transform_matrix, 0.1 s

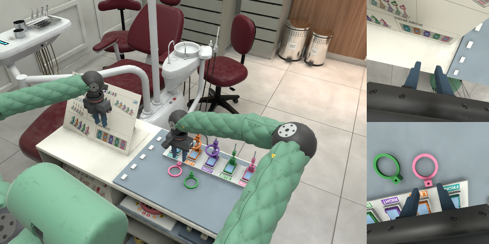R 735 128 76, 0 0 -100, 0 100 0, 38. L 644 469 200, 0 0 -100, 2 -100 0, 31. Base. Camera -75 -323 1055, 68 36 -64, 48 -88 1
right matrix: -1.000 -0.004 0.000 0.735 -0.004 1.000 -0.004 0.128 0.000 -0.004 -1.000 0.076; gripper: 0.038
left matrix: 1.000 0.016 0.000 0.644 0.016 -1.000 -0.001 0.469 0.000 0.001 -1.000 0.200; gripper: 0.031
base: 0.000 0.000 0.000

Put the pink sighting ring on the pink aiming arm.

right matrix: -1.000 0.015 0.000 0.735 0.015 1.000 -0.005 0.127 0.000 -0.005 -1.000 0.049
